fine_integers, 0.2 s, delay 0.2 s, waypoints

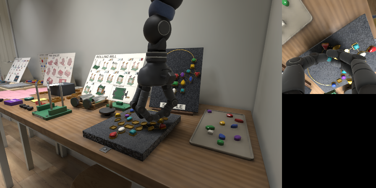R -31 -686 44, 3 0 -100, 17 99 1, 1, tips 0 -15 158, 15 2 158, -15 16 162. Base. Camera -388 -424 228, 84 -50 -23, -51 -86 -1
-3105,-68586,4443,2663,30998,40,142,0,-1475,15843,1517,211,15756,-1517,1622,16151,0,0,0

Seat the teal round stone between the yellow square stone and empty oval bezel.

-3202,-68686,3706,2657,30998,45,68,0,-962,15540,1517,270,15763,-1517,535,15557,-3,3,-8
